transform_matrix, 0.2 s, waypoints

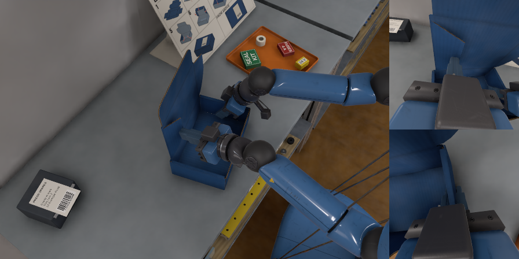R 541 -128 822, 48 1 -88, 3 -100 1, 14. L 578 61 952, 92 -16 -35, -17 -98 0, 0. Base. Camera 323 530 1818, 23 -48 -85, -92 -38 -4
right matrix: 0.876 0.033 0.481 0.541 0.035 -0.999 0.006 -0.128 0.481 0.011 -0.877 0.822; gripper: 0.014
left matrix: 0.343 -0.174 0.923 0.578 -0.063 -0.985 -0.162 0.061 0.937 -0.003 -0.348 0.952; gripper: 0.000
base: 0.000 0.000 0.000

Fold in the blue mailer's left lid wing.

right matrix: 0.865 0.038 0.501 0.544 0.041 -0.999 0.004 -0.128 0.500 0.017 -0.866 0.808; gripper: 0.010
left matrix: 0.339 -0.143 0.930 0.596 -0.050 -0.990 -0.134 0.053 0.939 -0.001 -0.343 0.950
base: 0.000 0.000 0.001
